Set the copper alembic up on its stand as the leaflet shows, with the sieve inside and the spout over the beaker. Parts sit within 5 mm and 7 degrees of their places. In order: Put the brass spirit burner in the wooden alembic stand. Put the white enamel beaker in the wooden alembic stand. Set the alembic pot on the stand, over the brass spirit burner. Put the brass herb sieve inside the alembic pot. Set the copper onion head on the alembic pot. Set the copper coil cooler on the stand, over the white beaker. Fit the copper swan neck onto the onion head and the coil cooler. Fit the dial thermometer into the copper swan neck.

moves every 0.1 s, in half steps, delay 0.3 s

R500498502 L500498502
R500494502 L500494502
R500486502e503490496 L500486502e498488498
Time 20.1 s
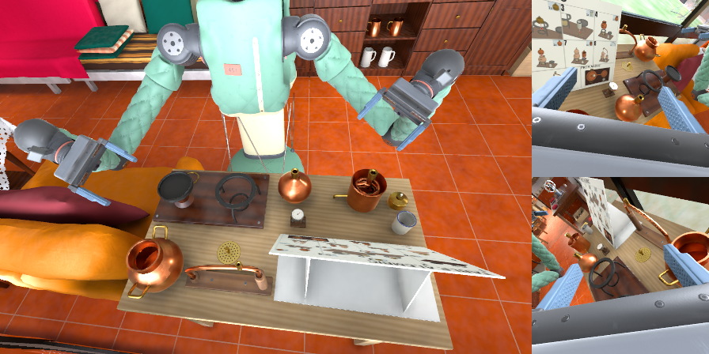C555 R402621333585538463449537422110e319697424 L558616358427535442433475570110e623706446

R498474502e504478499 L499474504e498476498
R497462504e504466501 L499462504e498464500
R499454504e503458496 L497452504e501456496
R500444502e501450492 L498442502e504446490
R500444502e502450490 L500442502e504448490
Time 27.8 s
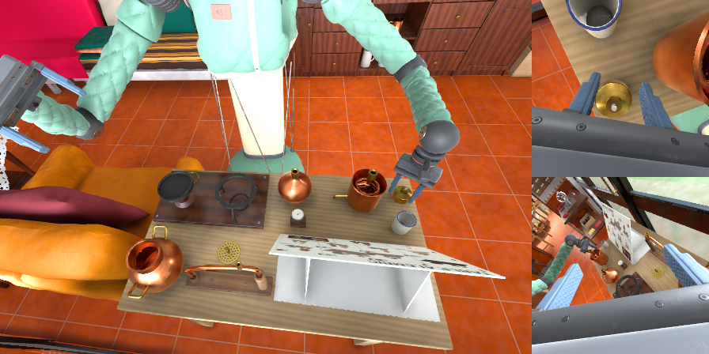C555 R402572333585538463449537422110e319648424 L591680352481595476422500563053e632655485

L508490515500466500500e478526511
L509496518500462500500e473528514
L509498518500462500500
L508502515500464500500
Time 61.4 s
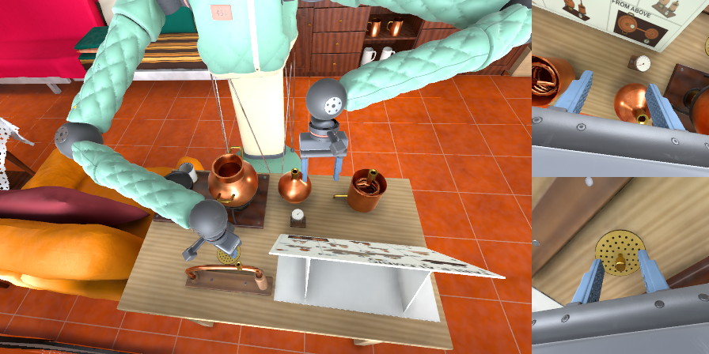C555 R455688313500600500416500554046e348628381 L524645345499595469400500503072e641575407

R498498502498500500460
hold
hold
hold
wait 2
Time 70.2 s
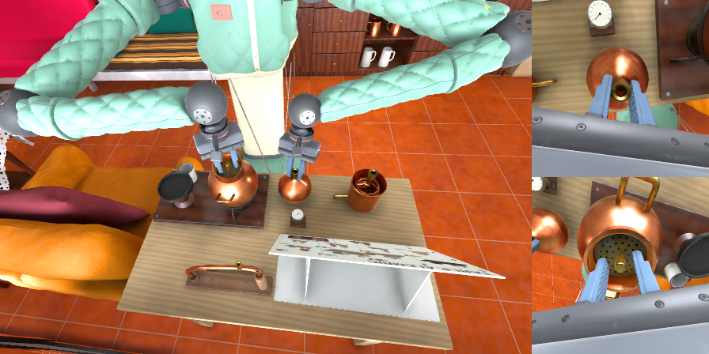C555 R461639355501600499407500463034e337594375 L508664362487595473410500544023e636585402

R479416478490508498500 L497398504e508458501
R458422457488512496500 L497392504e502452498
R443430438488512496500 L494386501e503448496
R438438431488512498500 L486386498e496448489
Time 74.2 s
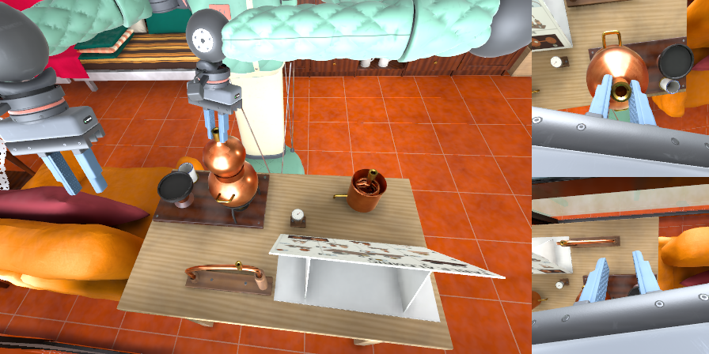C555 R418584303502594465400500494034e316567388 L461611354487595473410500544023e593555365

L502502502
hold
hold
L502496502
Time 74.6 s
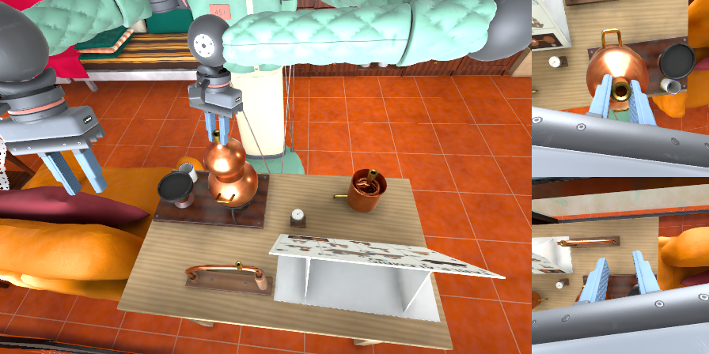C555 R418584303502594465400500494034e316567388 L461612354487595473410500544023e593556365

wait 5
L502498502500500500527
hold
hold
hold
hold
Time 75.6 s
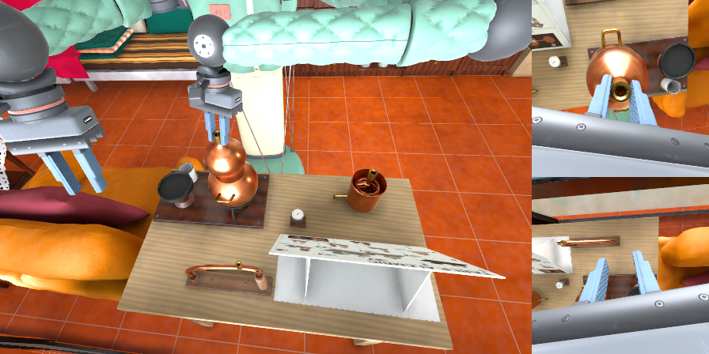C555 R418584303502594465400500494034e316567388 L461612354487595473410500544047e593556365

hold
L504484503500500500506
L504466503
L504436503500494500500
L510418504500486500500
L540434504498476500500
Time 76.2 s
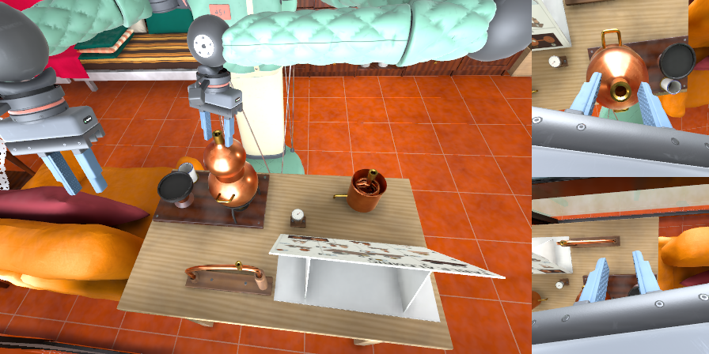C555 R418584303502594465400500494034e316567388 L461609354487595473410500544054e593555365

L576470504498468500500e557490534
L605500505500464500500e583502550
L621514506500462500500
L622524510500464500500
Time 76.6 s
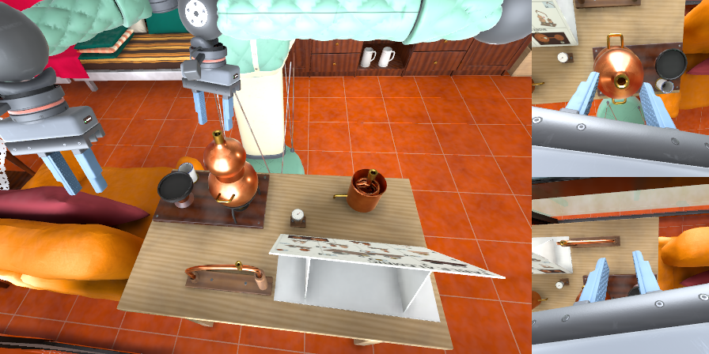C555 R418584303502594465400500494034e316567388 L466598354491595471406501533056e599549369

L620524508500464500500
L616528509500464500500e583528572
L616534509500464500500e582528578
L612538508498464500500e578530580
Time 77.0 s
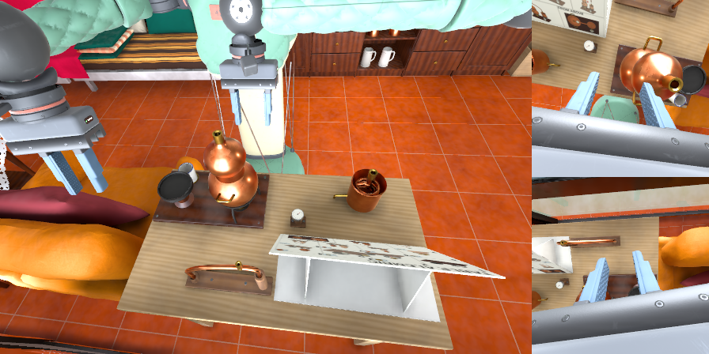C555 R419584303502594465400500494034e316567388 L489601355498595469400500507056e618552382

L612546508500462498500e572532579
L608550508500462498500
L606554509500462498500
L604560509498462500500
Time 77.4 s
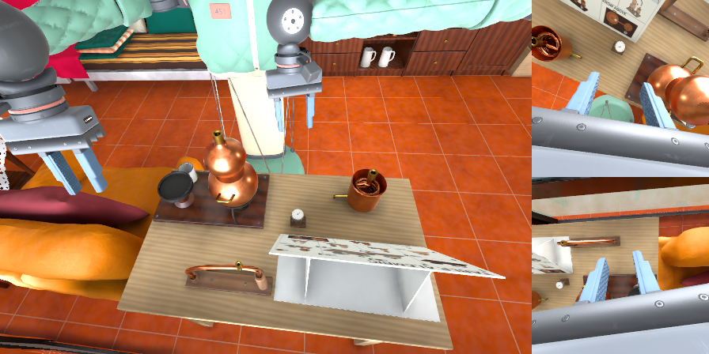C555 R419584303502594465400500494034e316568388 L516611357507595470402500478056e635557400

L600562508498462500500e545532574
L600564508500462498500e543526572
L596562508500464498500e535522569
L590560509498462500500
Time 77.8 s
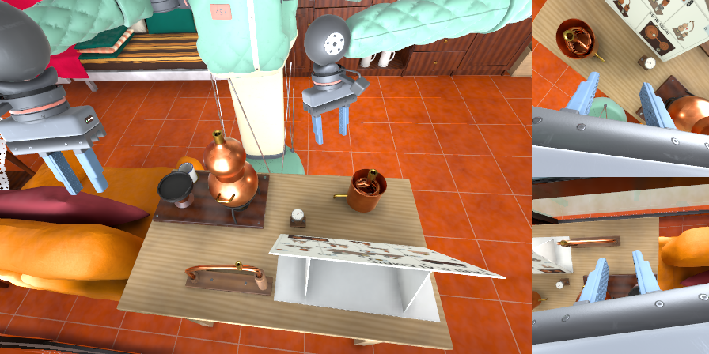C555 R419584303502594465400500494034e316568388 L538623358515595472412500453056e648565418

L578558507498464500500
L563562500500476500500
L552568494500488498500
L532558493
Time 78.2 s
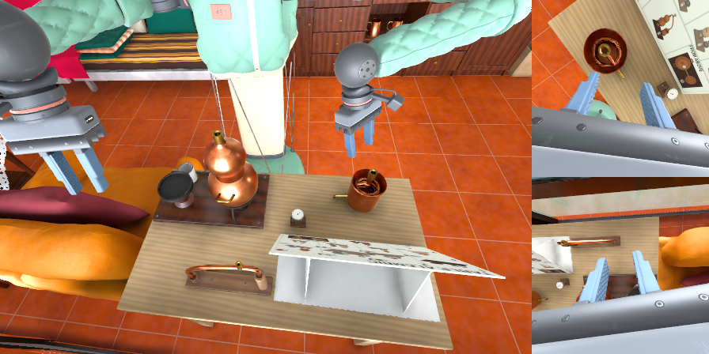C555 R419584303502594465400500494034e316568388 L557636359521595477427500431056e655569432

L515538494
L502516498
hold
L498496502
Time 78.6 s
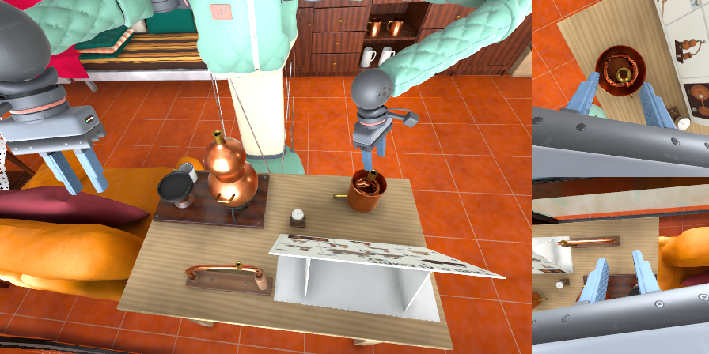C555 R419584303502594465400500494034e316568388 L565649358523595478431500427056e656573437

hold
hold
hold
hold
L493496503
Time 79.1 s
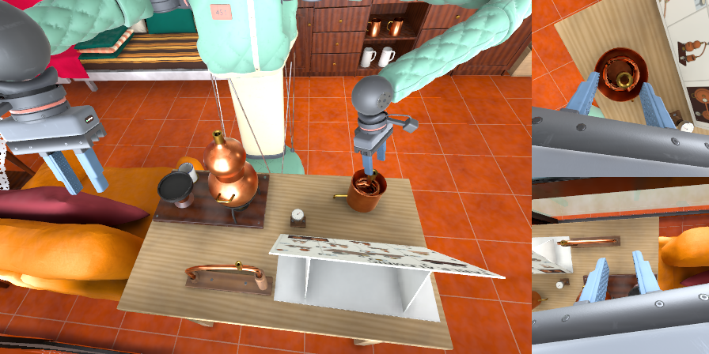C555 R419584303502594465400500494034e316568388 L565649358523595478431500428056e656573437

hold
hold
hold
L494506499
L493518495500500502500
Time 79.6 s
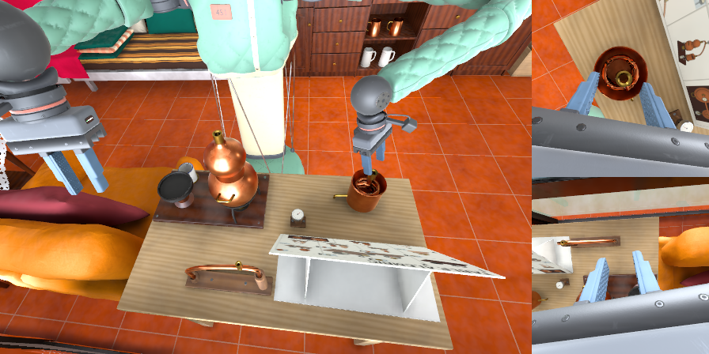C555 R419584303502594465400500494034e316568388 L564649358523595478431500428056e656573436

L497534491e491506478
L506542491
L507538493
L505526497
L502512500
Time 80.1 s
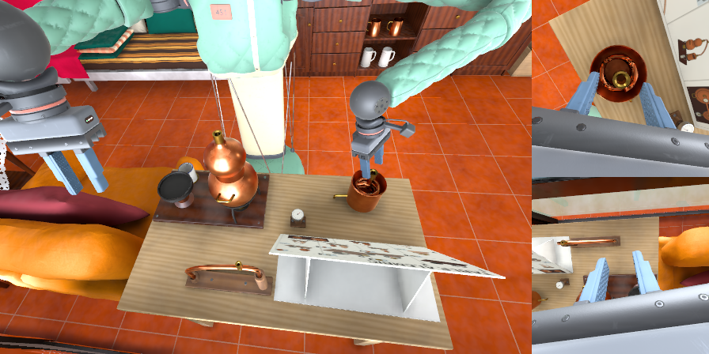C555 R419584303502594465400500494034e316568388 L564655356522595478431500427056e655574434

L500502502
hold
L498496502
L498496502500500500460
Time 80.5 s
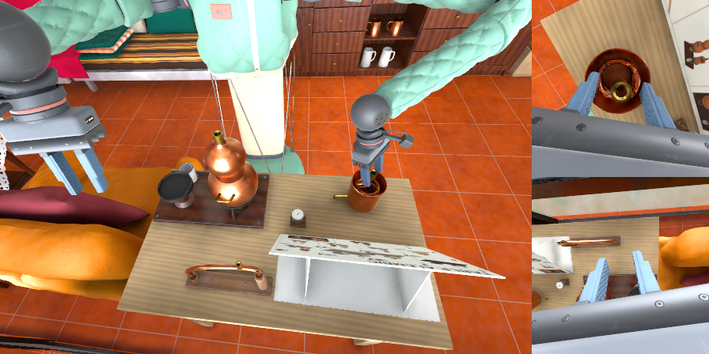C555 R419584303502594465400500494034e316568388 L565660355522595478431500428056e655575434

L498496502500500500460
L498496502500500500460
hold
L498496502500500500479
hold
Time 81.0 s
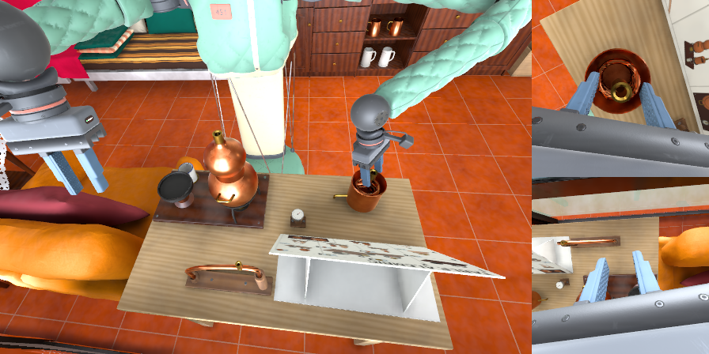C555 R419584303502594465400500494034e316568388 L565660355522595478431500428035e655575434

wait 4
L500484502500502500500
L498468502500504500500
L498438502498508500500
L493410503498512500500
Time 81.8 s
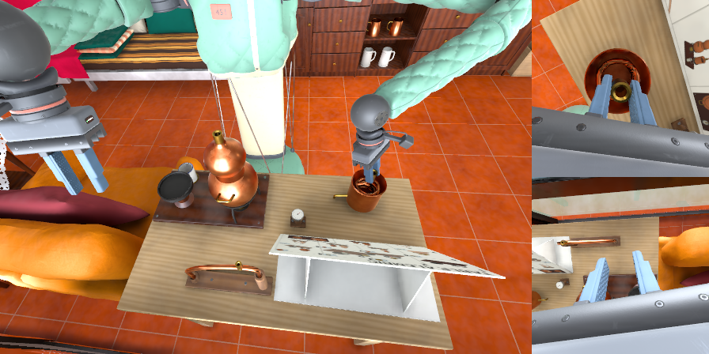C555 R419584303502594465400500494034e316568388 L565659355522595479431500428024e655575434

L485392504498516500500e502470502
L473386506500516500500e498466489
L454392509500518500500
L435400512498520500500
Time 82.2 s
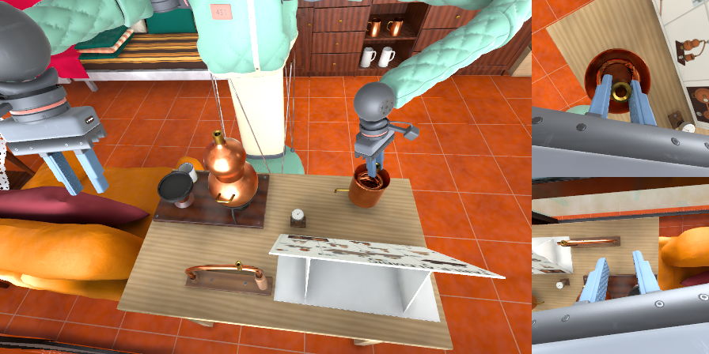C555 R419584303502594465400500494034e316568388 L564644355520595477425500434024e656571437

L421414513498522500500
L410418516498524500500
L406424517500524500500e461472419
L406426519500522500500e455466416
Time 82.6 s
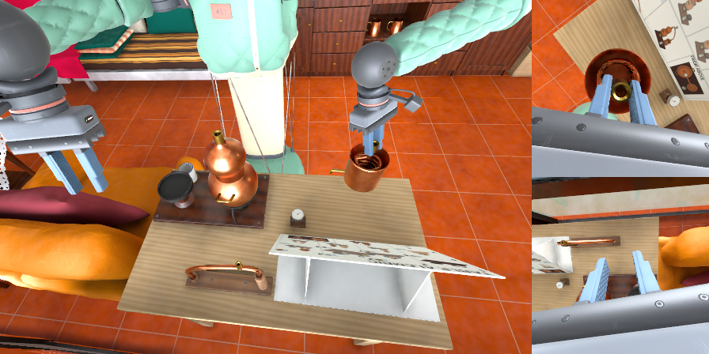C555 R419584303502594465400500494034e316568388 L552624357517595474417500445024e654565431

L406428519498520500500e451462415
L406428519498520500500
L404426519498520500500
L406428519500520500500
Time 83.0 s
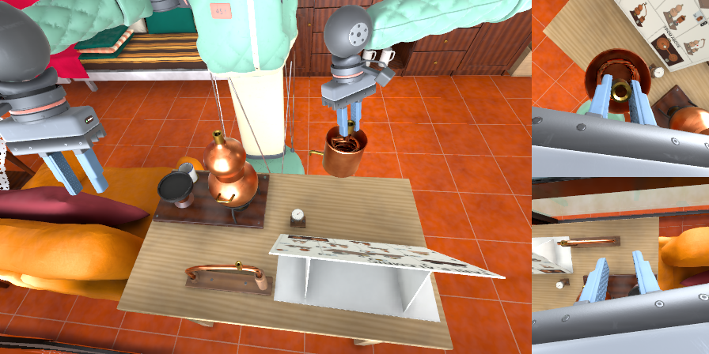C555 R419584303502594465400500494034e316568388 L536612360513595472410500457024e646559416

L403428521500520500500e429456415
L404428519500520500500e428450421
L403428521498520500500e425450425
L405428521498520500500e424452431
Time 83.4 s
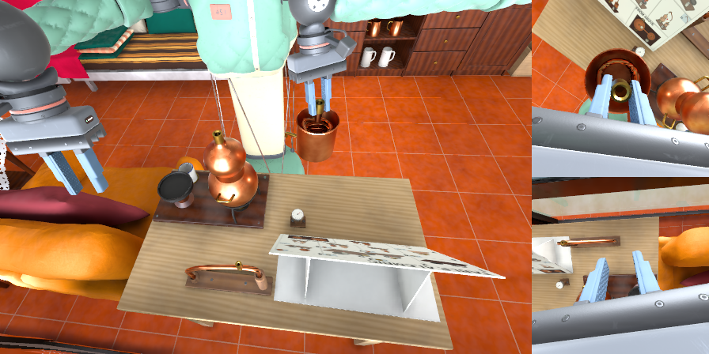C555 R419584303502594465400500494034e316567388 L517598364509595471405500470024e634550399

L406426519500520502500
L406426519500520502500
L406430519498520500500
L402432518498522500500e408456444
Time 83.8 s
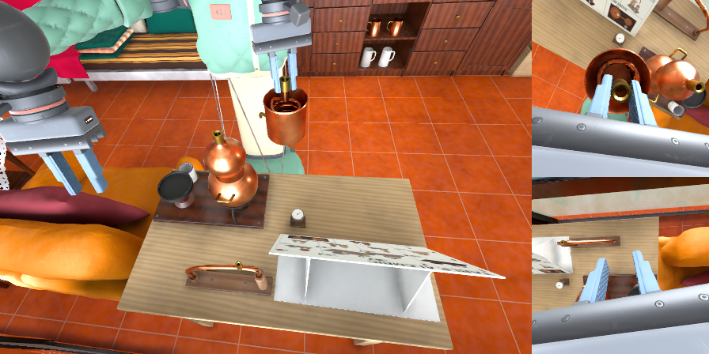C555 R419584303502594465400500494034e316567388 L498584367505595469401500484024e618538385

L398438516500524500500e409462449
L397446512500526500500e408468453
L392456507500526500500e403476452
L392466501498524502500e402484456
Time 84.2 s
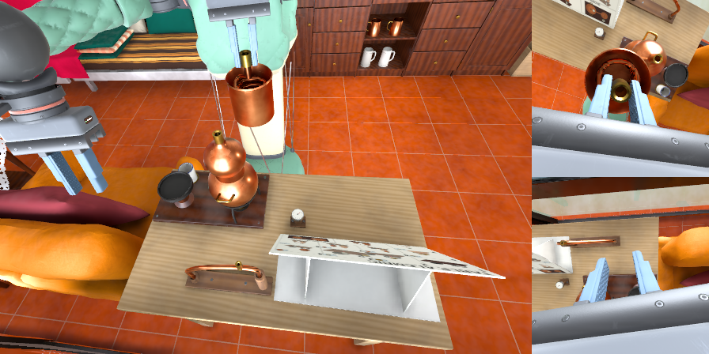C555 R419584303502594465400500494034e316567388 L478570370500595469400500499024e599528374

L390482494498522502500e398498455
L390496488500520502500e400510457
L393516483500518500500e401518460
L397530475500518500500e409526463
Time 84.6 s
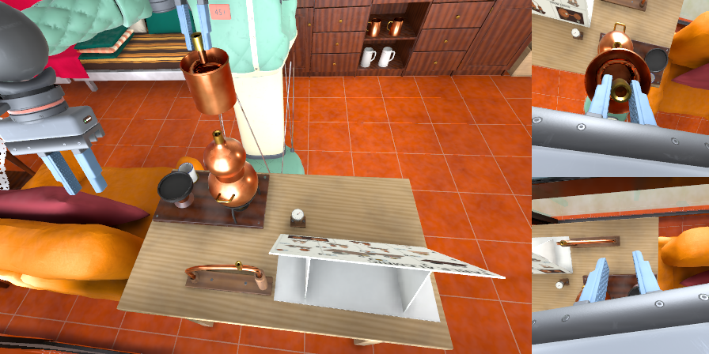C555 R418584303502594465400500494034e316567388 L452563370494595469402500519024e578522365

L405546472500520500500
L411556471500522500500
L421570475500522500500
L431580477500524502500
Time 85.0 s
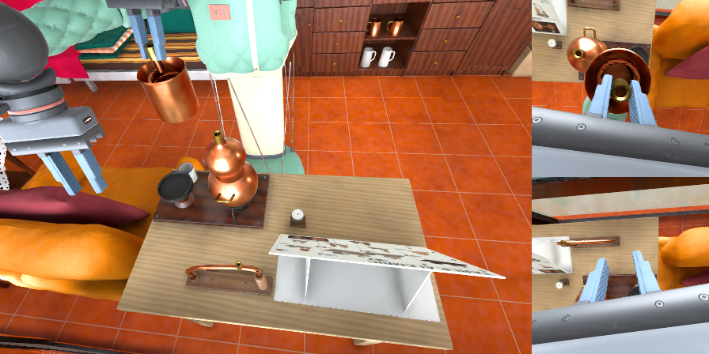C555 R418584303502594465400500494034e316567388 L430569365490595470405500532024e558525358

L444592481500524502500
L460602487500522500500
L477606494500520500500
L490608498500520500500e496576487
